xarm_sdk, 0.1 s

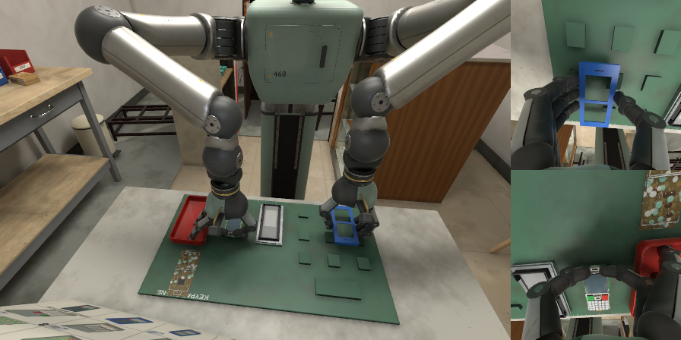R 506 -169 17, 0 0 -100, -7 -100 0, 12, tips 0 -17 129, 23 91 138, 0 13 131, -23 91 138. L 483 108 45, 0 3 -100, -7 -100 -3, 49, tips 0 36 145, 23 -32 147, 0 -32 147, -23 -31 147. Base. Camera 917 -84 543, -79 -4 -62, -5 100 0
right.set_servo_cartesian([505.9, -168.9, 17.3, -179.9, 0.1, -4.3])
right.set_gripper_position(81)
right.move_thumb(0.0, -16.7, 129.2)
right.move_index(23.0, 90.8, 137.7)
right.move_middle(0.0, 13.0, 130.5)
right.move_ring(-23.0, 91.4, 137.9)
left.set_servo_cartesian([483.0, 107.9, 44.5, -178.1, -0.1, -3.8])
left.set_gripper_position(333)
left.move_thumb(0.0, 35.6, 145.1)
left.move_index(23.0, -31.8, 146.9)
left.move_middle(0.0, -31.6, 147.0)
left.move_ring(-23.0, -31.4, 146.6)
base.move(0.0, 0.0, 0.0)

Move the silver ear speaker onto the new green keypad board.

right.set_servo_cartesian([506.0, -169.3, 19.4, -179.7, 0.1, -4.3])
right.set_gripper_position(85)
right.move_thumb(0.0, -17.3, 129.2)
right.move_index(23.0, 90.5, 137.9)
right.move_middle(0.0, 13.2, 130.5)
right.move_ring(-23.0, 90.4, 137.9)
left.set_servo_cartesian([483.1, 107.9, 44.5, -178.1, -0.1, -3.8])
left.set_gripper_position(231)
left.move_thumb(0.0, 28.5, 144.2)
left.move_index(23.0, -28.5, 146.6)
left.move_middle(0.0, -26.9, 145.8)
left.move_ring(-23.0, -26.9, 145.8)
base.move(0.1, -0.1, 0.0)
